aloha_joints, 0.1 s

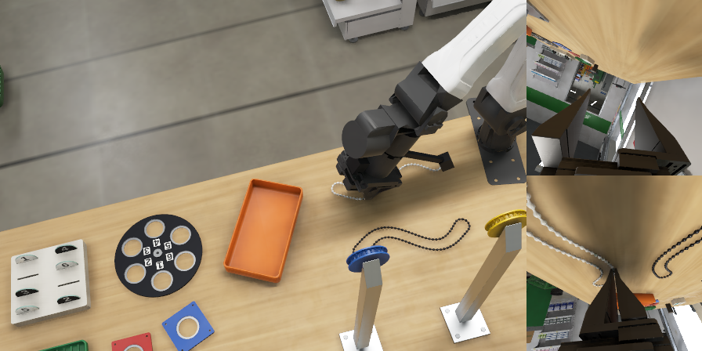R joints 24 -10 140 22 93 7, 310 -193 874, 44 13 -89, -28 96 1, 4. L joints -9 -75 164 26 80 9, 272 297 959, 91 -3 -41, -6 98 -21, 75. Camera 428 311 1805, 7 -51 -85, -99 3 -10
[-0.157, -1.304, 2.857, 0.451, 1.395, 0.151, 1.00, 0.419, -0.170, 2.450, 0.393, 1.628, 0.125, 0.05]

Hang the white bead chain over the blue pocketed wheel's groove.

[-0.157, -1.304, 2.857, 0.451, 1.395, 0.151, 1.00, 0.419, -0.174, 2.450, 0.394, 1.628, 0.121, 0.05]
